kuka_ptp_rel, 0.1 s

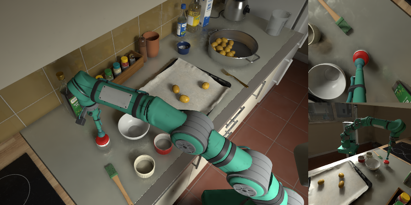R joints -61 45 10 40 -32 103 29, 404 624 1006, 0 0 -100, 0 100 0, 40. Torso joints 533. Camera -111 400 1845, 63 -1 -77, -3 -100 -1

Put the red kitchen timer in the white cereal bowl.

PTP_REL {A1 -0.04, A2 0.15, A3 0.19, A4 -0.02, A5 0.19, A6 -0.43, A7 0.24}
